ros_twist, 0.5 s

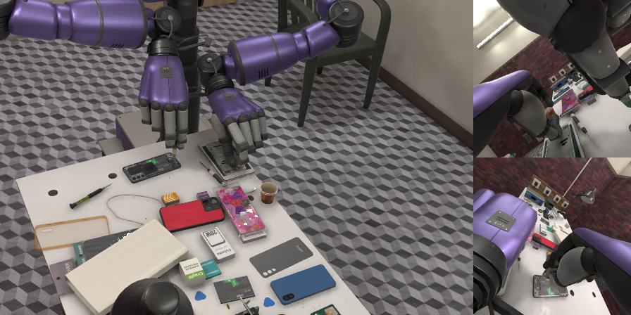R 623 -306 98, 15 -5 -99, 92 -35 16, 0, tips 28 72 217, 42 92 220, 10 88 218, -18 75 98, -39 73 89. L 764 -168 59, 62 -6 -78, -78 7 -62, 12, tips 29 -54 196, 30 -110 198, 11 -76 130, -17 -70 116, -37 -69 104. Camera 1810 -852 1126, -65 42 -64, 48 87 8

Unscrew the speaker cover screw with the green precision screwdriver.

right_twist: {linear: {x: -0.001, y: -0.006, z: 0.000}, angular: {x: 0.02, y: -0.01, z: 1.00}}
right_gripper: {position: 0.000}
right_thumb: {thumb_x: 0.000, thumb_y: 0.000, thumb_z: 0.000}
right_index: {index_x: 0.000, index_y: 0.000, index_z: 0.000}
right_middle: {middle_x: 0.000, middle_y: 0.000, middle_z: 0.000}
right_ring: {ring_x: 0.000, ring_y: 0.000, ring_z: 0.000}
right_little: {little_x: 0.000, little_y: 0.000, little_z: 0.000}
left_twist: {linear: {x: 0.000, y: 0.000, z: 0.000}, angular: {x: 0.00, y: 0.00, z: 0.00}}
left_gripper: {position: 0.012}
left_thumb: {thumb_x: 0.000, thumb_y: 0.000, thumb_z: 0.000}
left_index: {index_x: 0.000, index_y: 0.000, index_z: 0.000}
left_middle: {middle_x: 0.000, middle_y: 0.000, middle_z: 0.000}
left_ring: {ring_x: 0.000, ring_y: 0.000, ring_z: 0.000}
left_little: {little_x: 0.000, little_y: 0.000, little_z: 0.000}
